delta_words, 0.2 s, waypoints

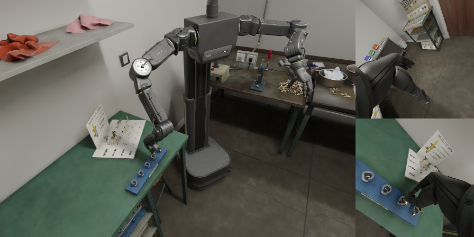R -189 778 694, 2 100 1, -89 2 46, 2, tips 13 29 104, 13 52 105, 6 37 56, -9 35 50, -18 34 45. L 578 564 862, 0 100 0, -44 0 90, 81, tips 13 10 103, 18 -89 104, 3 -90 105, -11 -90 102, -24 -88 86. Base. Camera 880, -4 64 77, 100 6 0

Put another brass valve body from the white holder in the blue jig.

R right 1 down 10 near 1 close 2t501506498i501494498m500500500r500499500l501500501 L right 0 tipaway 0 B500500500
